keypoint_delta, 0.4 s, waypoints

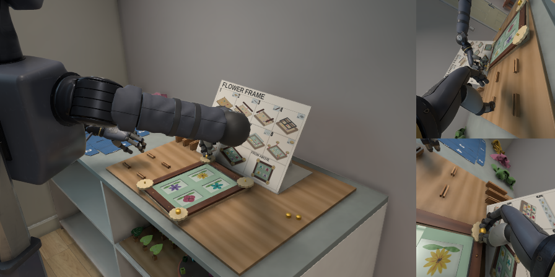R -33 691 1262, 0 100 1, -37 -1 93, 9, tips 15 33 125, 25 57 126, 6 57 125, -10 43 56, -22 42 51. L -309 672 1285, 50 82 28, -84 38 39, 48, tips 15 -15 124, 23 -78 125, 6 -79 125, -10 -40 66, -21 -39 60. Base. Camera 748, -2 44 90, 100 5 0

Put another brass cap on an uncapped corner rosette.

R500501500502499494497499506t500496500i500504500m500504500r500500500l501499501 L500500500496502502504498498t501501500i500499500m500500500r500500500l500500500 B500500500
